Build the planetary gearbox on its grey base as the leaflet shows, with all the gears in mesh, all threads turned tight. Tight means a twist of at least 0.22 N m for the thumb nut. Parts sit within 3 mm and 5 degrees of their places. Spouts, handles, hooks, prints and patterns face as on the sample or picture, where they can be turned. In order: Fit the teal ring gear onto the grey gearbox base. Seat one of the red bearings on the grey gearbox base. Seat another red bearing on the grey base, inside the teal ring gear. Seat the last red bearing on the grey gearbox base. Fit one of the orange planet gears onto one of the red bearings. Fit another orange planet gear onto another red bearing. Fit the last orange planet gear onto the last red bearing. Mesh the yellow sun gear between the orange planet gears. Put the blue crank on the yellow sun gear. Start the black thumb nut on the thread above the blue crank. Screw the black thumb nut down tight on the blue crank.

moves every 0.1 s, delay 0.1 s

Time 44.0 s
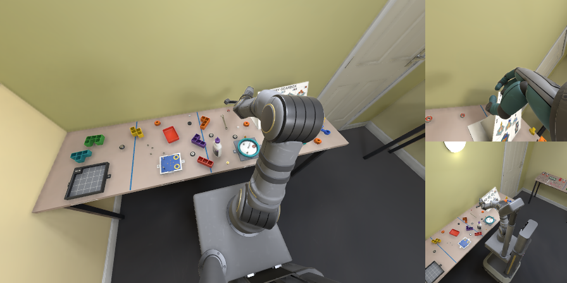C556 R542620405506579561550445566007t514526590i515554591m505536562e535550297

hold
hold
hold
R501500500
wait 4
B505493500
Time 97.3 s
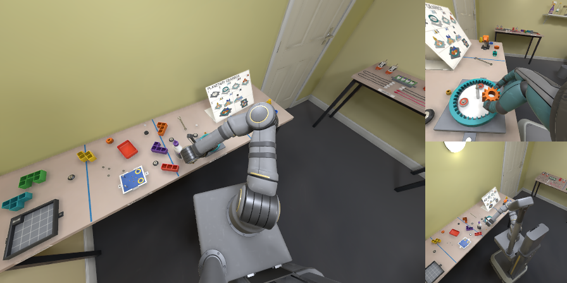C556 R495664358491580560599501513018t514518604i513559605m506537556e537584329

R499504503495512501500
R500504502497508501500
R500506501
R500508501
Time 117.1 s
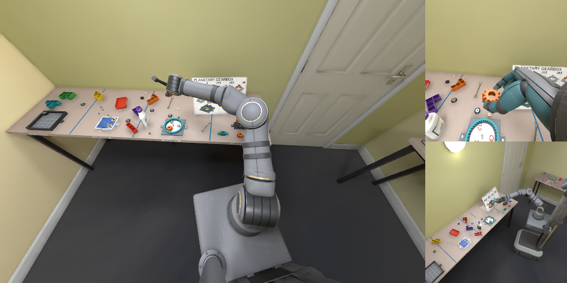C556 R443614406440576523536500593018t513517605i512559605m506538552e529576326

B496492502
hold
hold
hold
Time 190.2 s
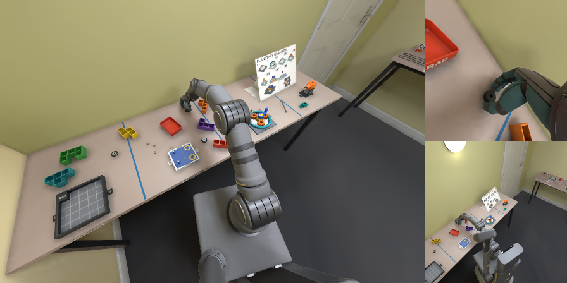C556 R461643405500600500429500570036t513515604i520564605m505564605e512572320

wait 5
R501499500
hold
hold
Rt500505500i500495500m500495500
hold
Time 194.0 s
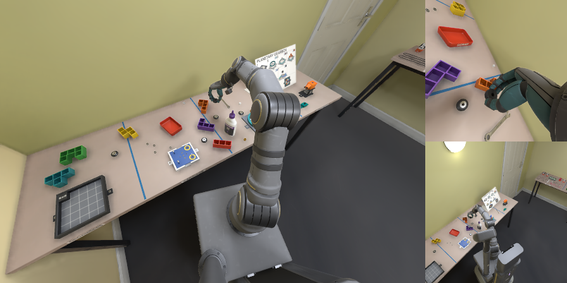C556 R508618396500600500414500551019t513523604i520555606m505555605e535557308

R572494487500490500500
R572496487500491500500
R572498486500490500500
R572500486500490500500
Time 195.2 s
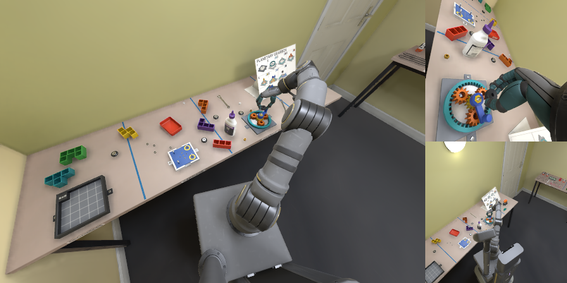C556 R563621385500600501404500526019t514523604i520555606m505555605e556566311

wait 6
R499500500
hold
hold
hold
R500504499
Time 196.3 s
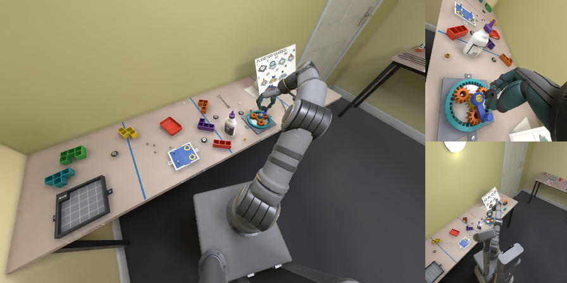C556 R563621385500600500404500527019t514523604i520555606m505555605e556566311

R500508497
R500511496
R499512496
R500512497
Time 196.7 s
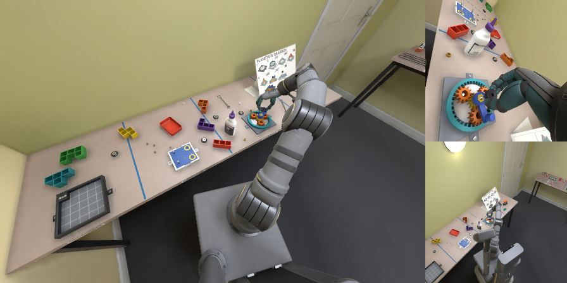C556 R563624384500600500404500527019t514523604i520555606m505555605e556565310

R500512499
R500512500
R500511500
R500508500
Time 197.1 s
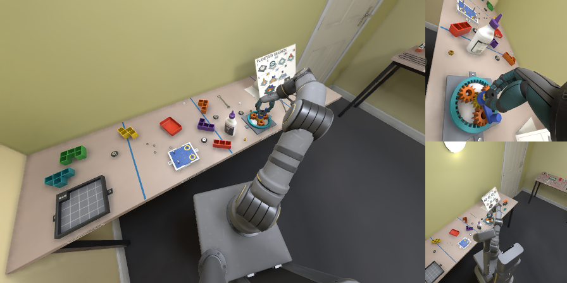C556 R562628384500600500404500527019t514523604i520555606m505555605e556566310

hold
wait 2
Rt501514497i499491497
R500502500500502500500
R500502500500511500500t501514496
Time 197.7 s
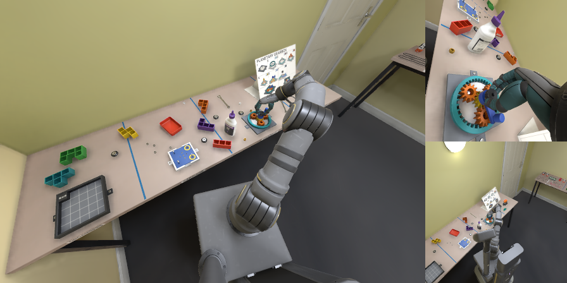C556 R562629384500600501404500527019t514523604i520554605m505555605e556566310

R500502500500523500500
R500502500499540500500e482473477
R500502500499553500500
R500502500500562500500
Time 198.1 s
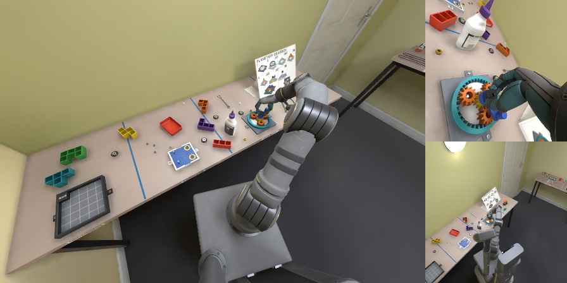C556 R562629384500600500419500559019t513522604i520554605m506554605e552558304

R500502500500566500500
R501502499500567500500
R501502499500566500500
R501502499500561500500
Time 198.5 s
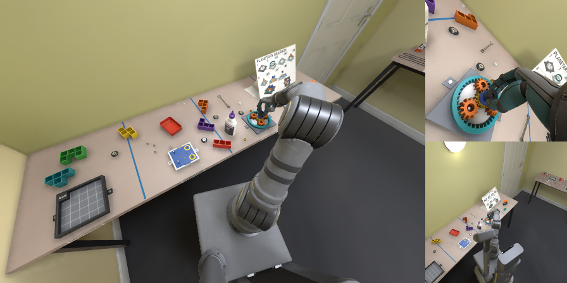C556 R562629384500600499479501598019t512523604i521554605m506555605e541550294

R500502499501555500500t504514496
R500502499501551500500
R499502500501549500500
R499502500501549500500
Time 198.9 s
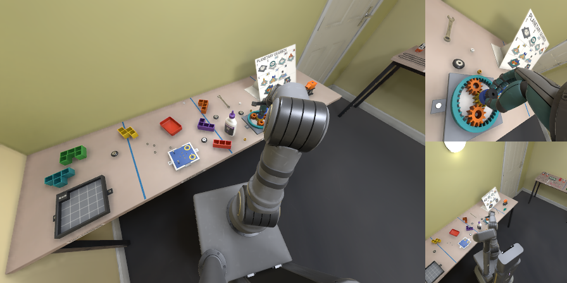C556 R562629383500600499531501595019t513524604i521555605m506555605e534548292

R499502500500553500500
R499502500500558499500
R500501501500563498500
R500501501500566498500
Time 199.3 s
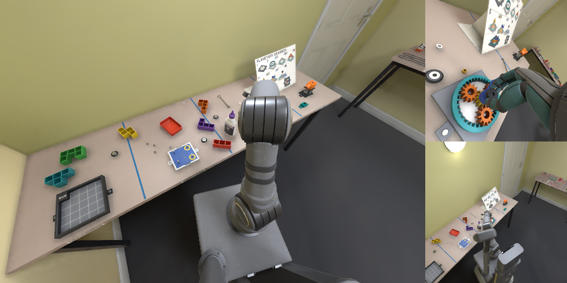C556 R562629383498600500584502554019t514523604i521555605m506555605e519551299

R499501501500568498500
R499502501500568499500
R499502501500567499500
R499502501500567500500
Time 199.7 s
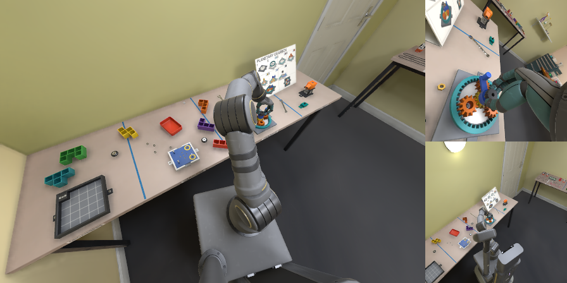C556 R563629384500600500600500492019t513523604i521554605m505555605e511560309

R499502501500567500500
R499502501500567500500
R499502500499555500500
R499502500499535501500
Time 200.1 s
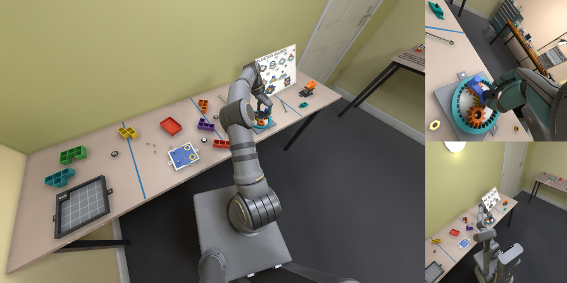C556 R563629384501600501568501427019t513523604i521554605m505555605e516576325

R499502500499517501500
hold
hold
hold
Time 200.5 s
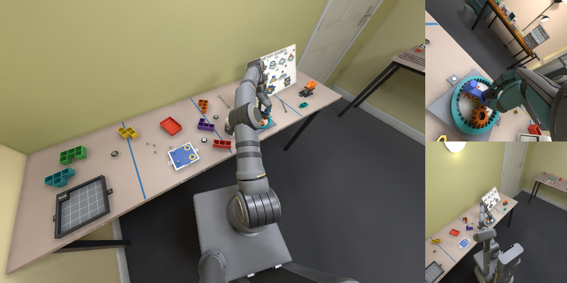C556 R562629383500600500550500414019t513523604i521554605m505555605e524584330

R499501501500499500500t502511497i498494498m500495498
R500501501500496500500t501504499i499498499m500498499
R500500500500489500500t500499500i500501500m500501500
R500499500500479500500t500499500m500501500
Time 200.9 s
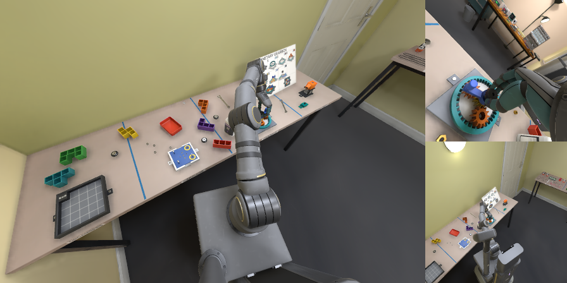C556 R562629384500600500552500415020t513522604i520555605m506555605e524584330

R500498500500463500500t500498500i500501500m500502500
R500497500500448500500t500498500i500502500m500503500
R500497500500438500500t500496500i500504500m500504500
R500497499500433500500t500497500m500503500
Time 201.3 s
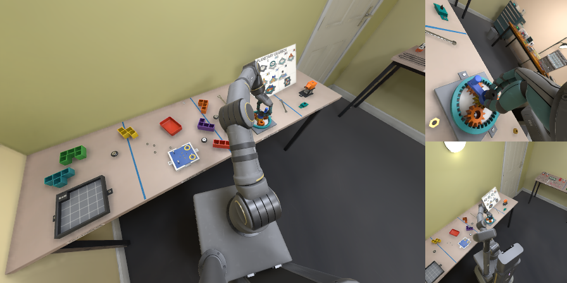C556 R563628384500600501587501451026t513519604i520558605m505559605e513571320

R500498499500431499500i500503500
R499499499500430499500
R499499500500431499500t499500500
R499500500500432500500
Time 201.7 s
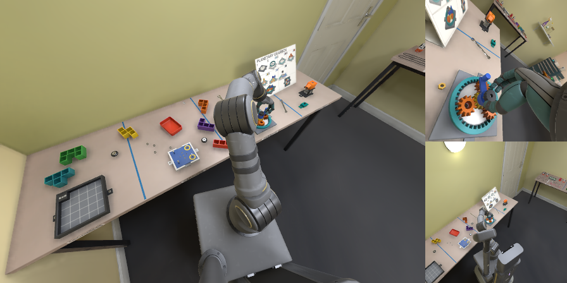C556 R563628383500600500597500525031t513518604i520561605m505561605e513556304

R499500500500435500500
R499500500500438500500
R500498501501442500500
R501497501501446500500
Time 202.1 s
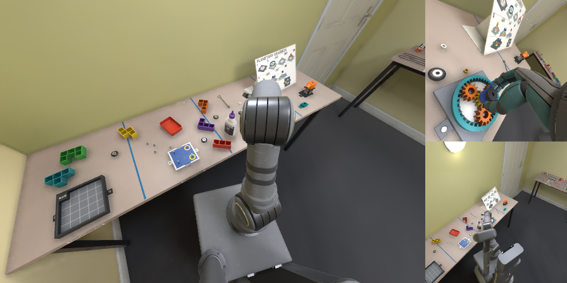C556 R562629383499600499563502578031t513518604i520561605m505561605e523549295

R503496501502449500500
R502497501501448500500
R501497502502445501500
R500497503501440501500
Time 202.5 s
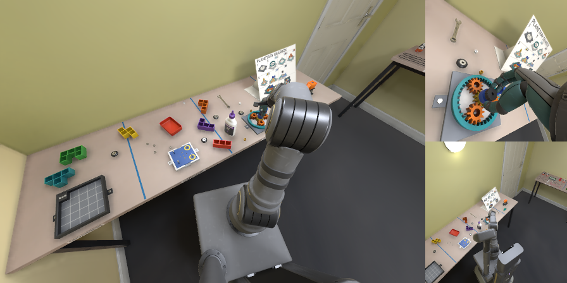C556 R562628383501600498509502600031t513518604i520561605m505561605e534548291

R500497504502436502500
R500498503501433502500
R500499502501431502500
R501500501500431502500
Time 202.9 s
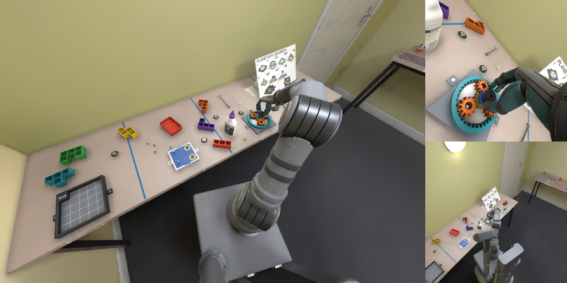C556 R562627384501600500434501575031t513518604i520561605m505561605e547554300

R501501500500431501500
R501501500500431501500
R500502499500431501500
R500502499500443501500
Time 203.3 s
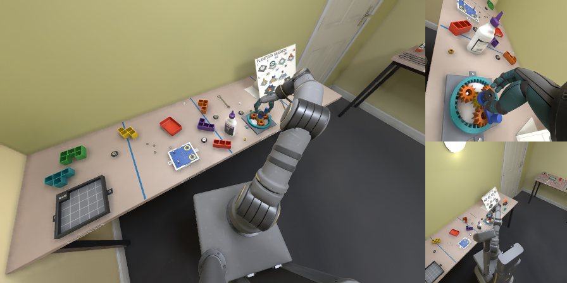C556 R562628384500600501400500507031t513518604i520561605m505561605e556570315

R501501499499464500500
hold
hold
R500499500500499500500
